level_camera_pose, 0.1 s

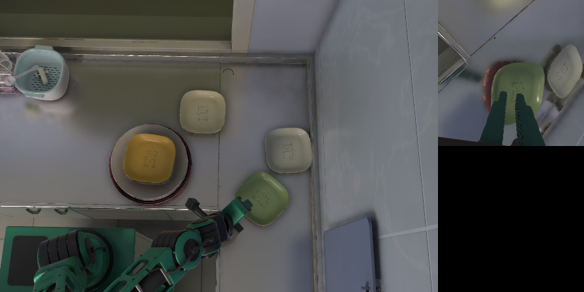R 77 1287 165, 39 85 35, 64 -53 56, 15. Camera 2217, 0 97 26, 100 0 0
R519822291539585535564447556015

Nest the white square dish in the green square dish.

R522820302543586528573449546015
